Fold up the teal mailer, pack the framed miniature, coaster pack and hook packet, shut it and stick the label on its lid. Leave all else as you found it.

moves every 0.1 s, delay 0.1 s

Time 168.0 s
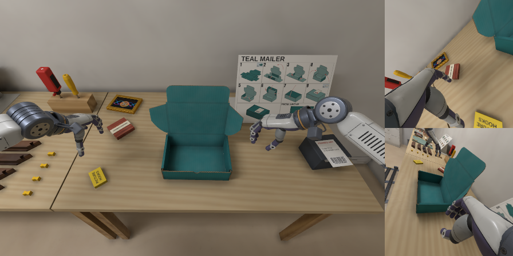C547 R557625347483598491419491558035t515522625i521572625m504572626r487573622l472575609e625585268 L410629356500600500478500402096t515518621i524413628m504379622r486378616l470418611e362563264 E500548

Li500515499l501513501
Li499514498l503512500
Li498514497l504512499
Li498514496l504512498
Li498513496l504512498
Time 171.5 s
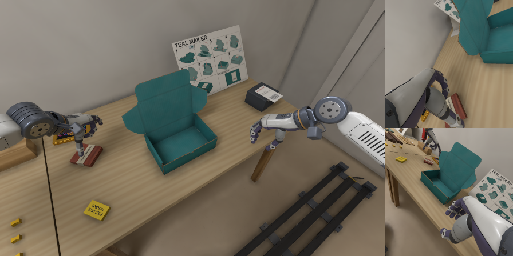C547 R557625347483598491419491558035t515522625i521572625m504572626r487573622l472575609e625585268 L409629357500600500478500402080t515518621i519469580m504376622r485378616l484473576e362563264 E500548

L468509525501491498500i500499497l500500497
L457512533501489497500i500499497l500500497
L456513534501489497500i500499497l499499497
L455512534501488497500i500499497l499499497
L456512534501488497500i500498497l499499497
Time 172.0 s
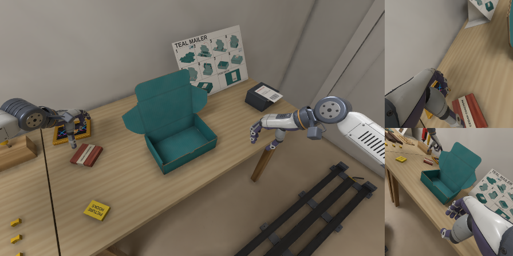C547 R557625347483598491419491558035t515522625i521572625m504572626r487573622l472575609e625585268 L390634372505600501496501400081t515518621i519467575m504376622r485378616l484472570e365567270 E500548

L456512534502488497500i500498497l500499497
L456512534502488498500i500498497l500499497
L455513534502488498500i501498497l500499497
L457511533501489498500i501498497l499499497
L472508522501492498500i501498497l499499497
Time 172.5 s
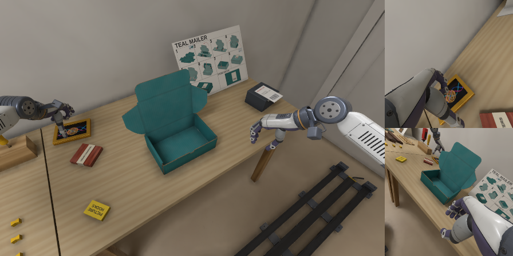C547 R557625347483598491419491558035t515522625i521572625m504572626r487573622l472575609e625585268 L370640387509599504514503401082t515518621i520464570m504376622r485378616l483470566e371572280 E500548

L489503510i500498497l499499497
Li500498497l499499497
Li500498498l499498497
Li500498498
L500508501i500498498l499498498
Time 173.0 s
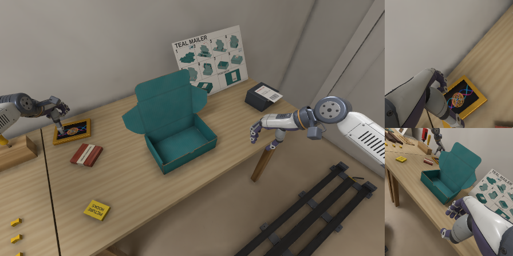C547 R557624347483598491419491558035t515522625i521572625m504572626r487573622l472575609e625585268 L365641391510599505519503402084t515518621i520461566m504376622r485378616l482468561e377575286 E500548

L501525503i500498498l499498498e511509509
L502535504l499498498
L501530504l499498498
L500522502l499498497
L500517500
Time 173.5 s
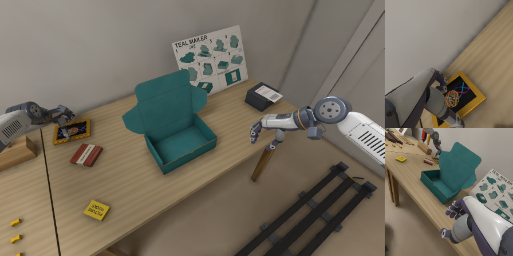C547 R557625347483598491419491558035t515522625i521572625m504572626r487573622l472575609e625585268 L365654392510599505519503402085t515518621i520459564m504376622r485378616l480464557e383581291 E500548

L501512500l499498498
L500507500
hold
L500500500
hold
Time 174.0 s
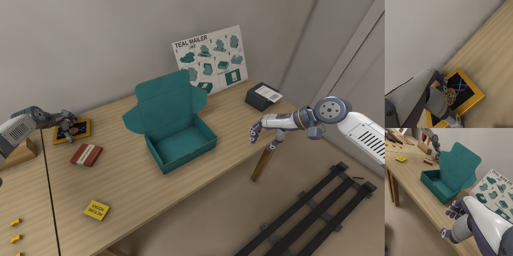C547 R557625347483598491419491558035t515522625i521572625m504572626r487573622l472575609e625585268 L366657393510599505519503402085t515518621i520459564m504376622r485378616l479462555e386583292 E500548

hold
Lt500489503m500507502r501505502
Lt499483504m500513505r502513506
Lt499486503m500513504r501513505
Lt498484501m500514503r500513504
Lt497484500m500514503r500513504
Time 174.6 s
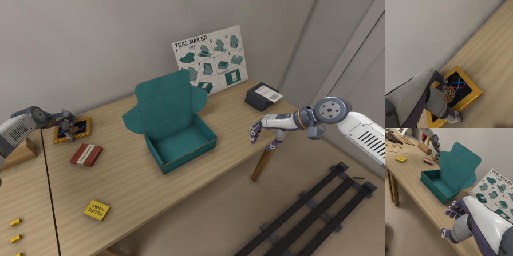C547 R557625347483598491419491558035t515522625i521572625m504572626r487573622l472575609e625585268 L366657393510599505519503402070t515507624i520459564m504385625r487388620l479462555e385583292 E500548

Lt496481500m500514503r500513503
Lt495477500
Lt494474499
Lt493471499
Lt493468498
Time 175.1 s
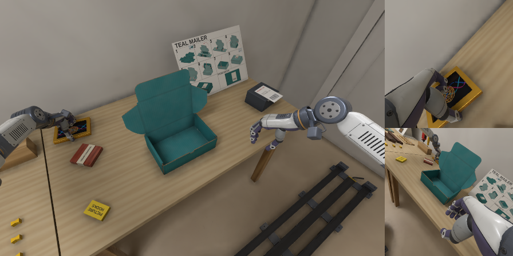C547 R557625347483598491419491558035t515522625i521572625m504572626r487573622l472575609e625585268 L366657393510599505519503402067t516504624i520459564m502386625r485389620l479462555e385583292 E500548

hold
hold
L500484500
L500468499
L504459495
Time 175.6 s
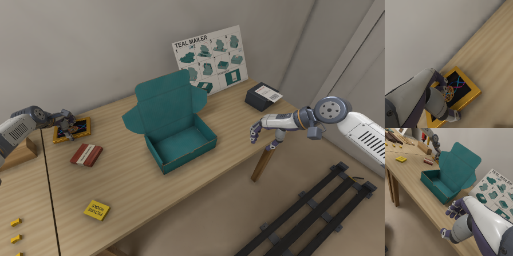C547 R557625347483598491419491558035t515522625i521572625m504572626r487573622l472575609e625585268 L366656392510599505519503402066t513502624i520459564m502384625r485387619l479462555e384582291 E500548

L511464487
L522474477
L531482467500500500500e471479465
L538489460
L542490457
